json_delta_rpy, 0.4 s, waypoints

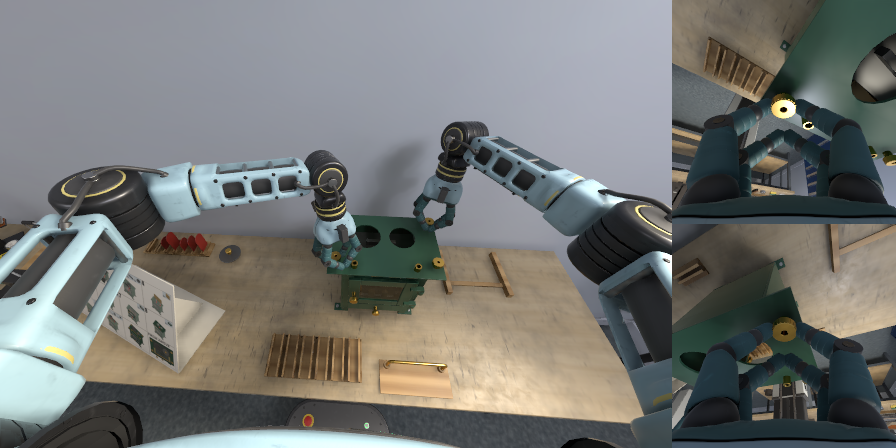R 549 -213 304, -24 9 -97, -35 -93 0, 18, tips 19 -17 130, 19 17 131, -19 7 127, -19 -5 127. L 427 13 302, -21 -14 -97, 54 -84 0, 17, tips 19 16 130, 19 -17 131, -19 -5 127, -19 6 127. Base. Camera 133 3 786, 64 4 -77, 6 -100 0

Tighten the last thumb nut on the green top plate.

{"right": {"position": {"x": 12.6, "y": 11.2, "z": 0.0}, "rotation": {"roll": 0.3, "pitch": 0.3, "yaw": -58.5}, "grip": 0.03, "thumb": {"thumb_x": 0.0, "thumb_y": 8.3, "thumb_z": -2.9}, "index": {"index_x": 0.0, "index_y": -16.4, "index_z": -6.1}, "middle": {"middle_x": 0.0, "middle_y": -2.3, "middle_z": -0.8}, "ring": {"ring_x": 0.0, "ring_y": 2.1, "ring_z": -0.8}}, "left": {"position": {"x": -1.9, "y": 16.8, "z": 0.5}, "rotation": {"roll": -0.1, "pitch": 0.3, "yaw": -58.9}, "grip": 0.02, "thumb": {"thumb_x": 0.0, "thumb_y": -12.5, "thumb_z": -4.5}, "index": {"index_x": 0.0, "index_y": 20.5, "index_z": -8.5}, "middle": {"middle_x": 0.0, "middle_y": 7.5, "middle_z": -3.5}, "ring": {"ring_x": 0.0, "ring_y": -7.4, "ring_z": -2.9}}, "base": {"forward": -0.1, "left": 0.0, "turn_left": 0.0}}
